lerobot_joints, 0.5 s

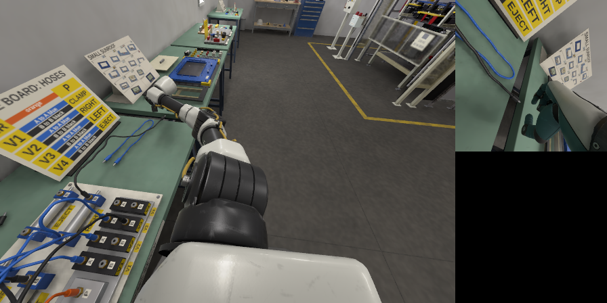R joints 22 62 56 42 -51 -16, 405 -791 62, -12 -39 -91, 96 -29 0, 12, tips 18 27 106, 17 66 108, 7 43 74, -10 40 66, -21 39 59. Torso joints 340. Base. Head -85 49. Camera 18 -78 577, 3 -65 -76, -100 -9 4
{"j1.pos": 22.3, "j2.pos": 62.3, "j3.pos": 56.4, "j4.pos": 42.1, "j5.pos": -51.1, "j6.pos": -15.8, "grip.pos": 13, "thumb_x.pos": 17.8, "thumb_y.pos": 27.2, "thumb_z.pos": 106.4, "index_x.pos": 17.4, "index_y.pos": 66.1, "index_z.pos": 107.6, "middle_x.pos": 6.7, "middle_y.pos": 43.1, "middle_z.pos": 73.7, "ring_x.pos": -9.8, "ring_y.pos": 39.7, "ring_z.pos": 65.6, "little_x.pos": -21.1, "little_y.pos": 39.4, "little_z.pos": 59.4, "t1.pos": 339.7, "forward.pos": 0.0, "left.pos": 0.0, "turn_left.pos": 0.0, "pan.pos": -84.9, "tilt.pos": 48.9}

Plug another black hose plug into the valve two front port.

{"j1.pos": 20.8, "j2.pos": 62.9, "j3.pos": 58.4, "j4.pos": 41.9, "j5.pos": -51.5, "j6.pos": -13.9, "grip.pos": 13, "thumb_x.pos": 17.8, "thumb_y.pos": 27.0, "thumb_z.pos": 106.4, "index_x.pos": 17.9, "index_y.pos": 66.4, "index_z.pos": 107.6, "middle_x.pos": 6.7, "middle_y.pos": 43.1, "middle_z.pos": 73.9, "ring_x.pos": -9.9, "ring_y.pos": 39.7, "ring_z.pos": 65.4, "little_x.pos": -21.6, "little_y.pos": 39.4, "little_z.pos": 59.6, "t1.pos": 339.6, "forward.pos": -1.4, "left.pos": -25.7, "turn_left.pos": 0.0, "pan.pos": -84.9, "tilt.pos": 48.9}
